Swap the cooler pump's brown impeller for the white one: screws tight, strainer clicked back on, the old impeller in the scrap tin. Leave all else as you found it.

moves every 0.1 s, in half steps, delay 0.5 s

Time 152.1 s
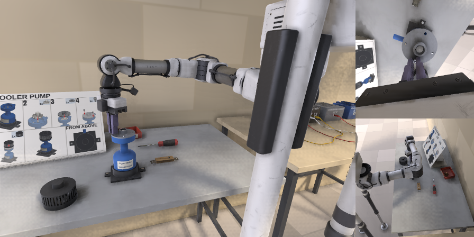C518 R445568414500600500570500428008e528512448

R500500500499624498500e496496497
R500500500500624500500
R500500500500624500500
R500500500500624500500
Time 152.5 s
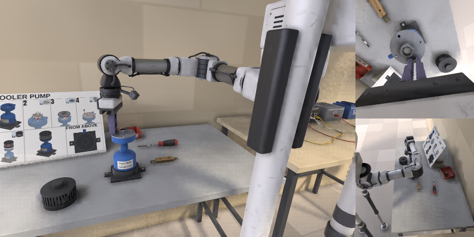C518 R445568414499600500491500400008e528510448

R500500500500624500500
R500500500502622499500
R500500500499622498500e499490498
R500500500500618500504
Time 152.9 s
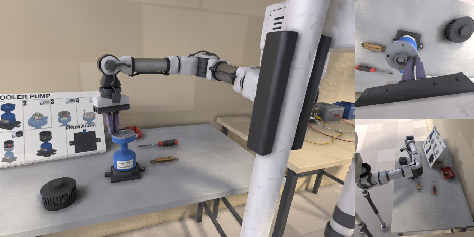C518 R445568414500600500419500442008e528509448

R500500500500584500500
R500500500500546500500
hold
R500500500500506500500
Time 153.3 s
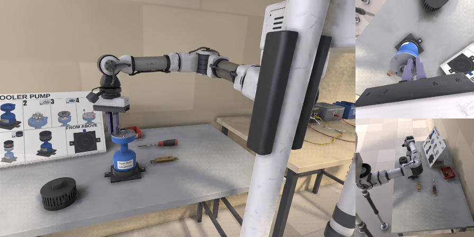C518 R445568414500600501403500523008e528505447

hold
hold
hold
hold
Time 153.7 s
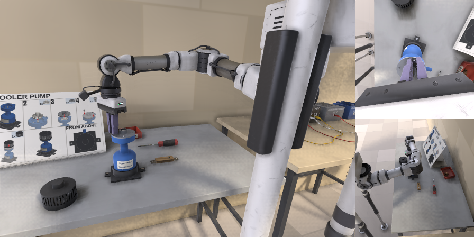C518 R445568413500600500427500568012e528504447

R500500500500450500500
R500500500500402500500
R501500502500376500500
R501500502500376500500
R500500500500376500500e499520503
R499500498500374500500
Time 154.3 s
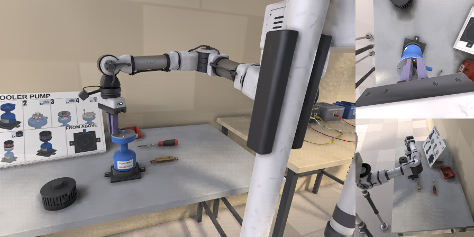C518 R445568414500600500427500569012e528504447

R500500500500374500500
R500502500500374500500
R500502500500376500500
R500500500501376502500
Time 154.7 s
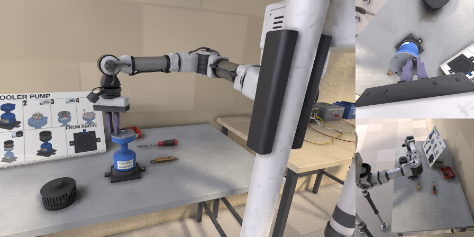C518 R445568414500600500400500501012e528506448

R500498500499374503500
R500500500500374500500
R500500500500374500500
R500502500500376500500
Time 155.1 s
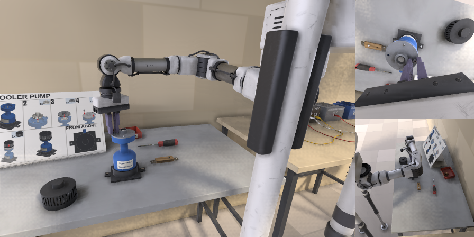C518 R445568414500600500435500424012e528509448

R500500500500376500500
R500500500500374500500
R500500500500374500500
R500500500500374500500
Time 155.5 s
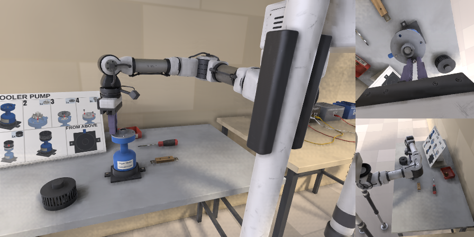C518 R445568414500600500516500401012e528511448

R500500500500376500500e501514502
R500500500500376500500
R500500500500374500500
R500500500500374500500
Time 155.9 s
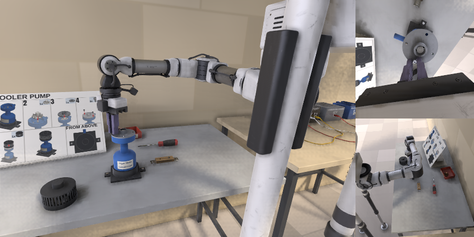C518 R445568414500600500586500448012e528512448

R500500500500374500500
R500500500500376500500
R500500500500376500500
R500500500500382500495
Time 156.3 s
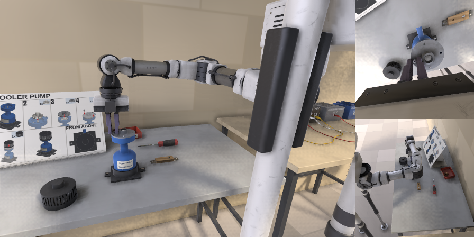C518 R445568414500600500595500532012e528514448

R500500500500422500500
R500500500500468500500
hold
hold
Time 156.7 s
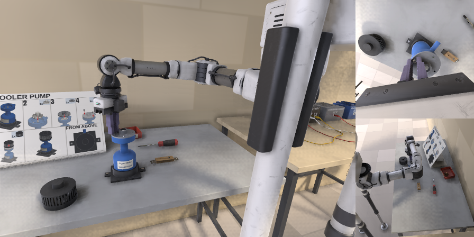C518 R445568414500600500536500593012e528515448

hold
R500500500500508500497
R500500500500548500500e500506500
R500500500500592500500
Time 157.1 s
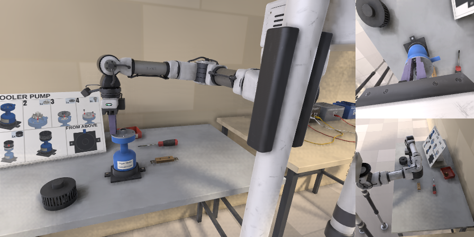C518 R445568414500600500481500598008e527515448

R500500500500618500500
R500500500500622500500
R500500500500624500500
R500500500500624500500e500500500
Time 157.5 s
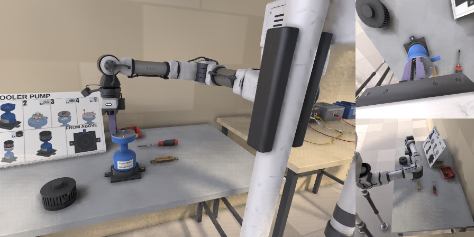C518 R445568414500600500486500599008e527515448

R500500500500624500500
R500500500500624500500
R500500500500624500500
R500500500500624500500
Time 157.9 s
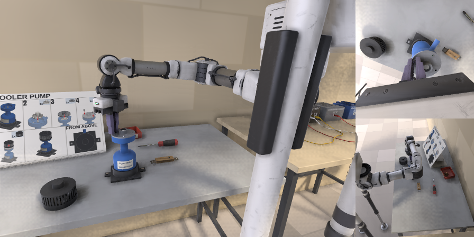C518 R445568414500600500561500580008e528515448

R500500500500624500500
R500500500500624500500
R500500500500624500500e500498500
R500500500500624500500
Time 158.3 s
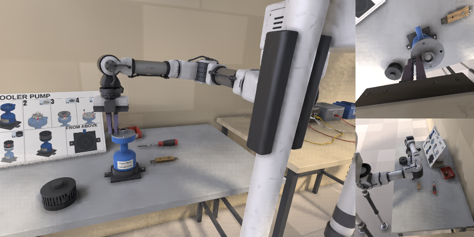C518 R445568414500600500600500505008e528514448

R500500500500622500500
R500500500500622500500
R500500500500624500500
R500500500499624498500
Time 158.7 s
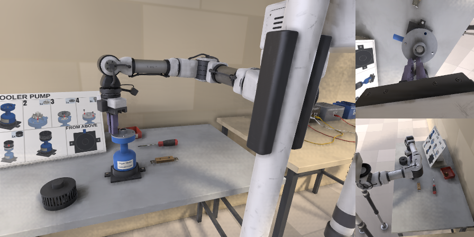C518 R445568414500600500569500428008e528512448

R500500500500624500500e500498500
R500500500500624500500
R500500500500624500500
R500500500500624500500
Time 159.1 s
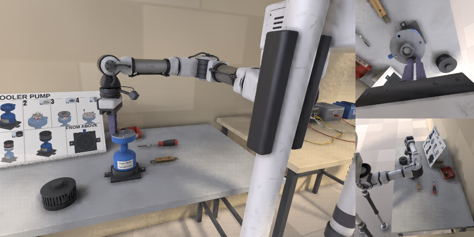C518 R445568414500600501491500400008e528510448

R500500500500624500500
R500500500500624500500
R500500500500624500500
R500500500500616500504
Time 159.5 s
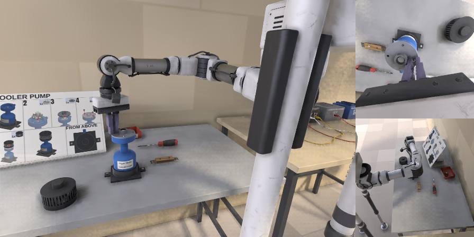C518 R445568414500600500419500442008e528509448

R500500500500584500500
R500500500500546500500
hold
R500500500500504500500e501508502
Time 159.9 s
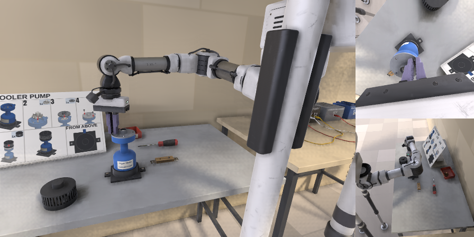C518 R445568414500600500403500524008e528506448

hold
hold
hold
hold
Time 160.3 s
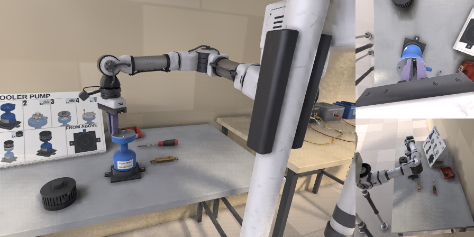C518 R445568414500600500427500568012e528504447

hold
R500500500500452500500
R500500500500404500500
R500500500500376500500
R500500500500376500500
R500500500500374500500
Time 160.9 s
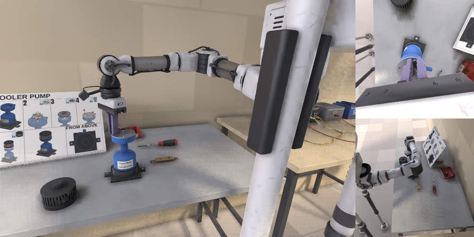C518 R445568414500600500427500568012e528505447

R500500500500374500500
R500500500500374500500
R500500500500376500500
R500500500500376500500
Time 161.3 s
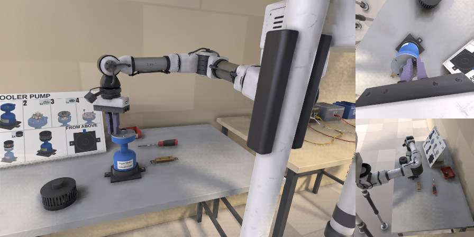C518 R445568414500600500401500512012e528506448

R500500500500374500500
R500500500500374500500
R500500500498374501500
R500500500498376501500e498518501
